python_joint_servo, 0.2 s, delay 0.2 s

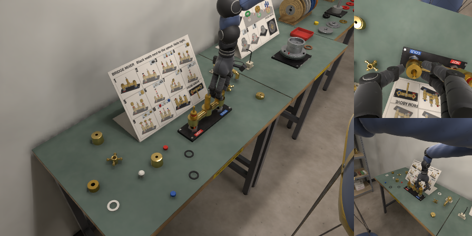R joints 87 64 -111 117 -69 -12 57, 592 -407 113, 1 1 -100, 9 100 1, 41, tips 0 -32 177, 15 31 178, -15 31 178. Torso joints 899. Camera 313 507 844, 34 -64 -69, -88 -47 0
arm.servo_j([1.527, 1.112, -1.945, 2.047, -1.202, -0.209, 0.995])
arm.gripper.move(0.041)
arm.move_thumb(0.000, -0.032, 0.177)
arm.move_index(0.015, 0.031, 0.178)
arm.move_middle(-0.015, 0.031, 0.178)
torso.move(0.899)

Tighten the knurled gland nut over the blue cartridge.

arm.servo_j([1.560, 1.101, -1.992, 2.042, -1.179, -0.200, 0.220])
arm.move_index(0.015, 0.030, 0.178)
torso.move(0.901)
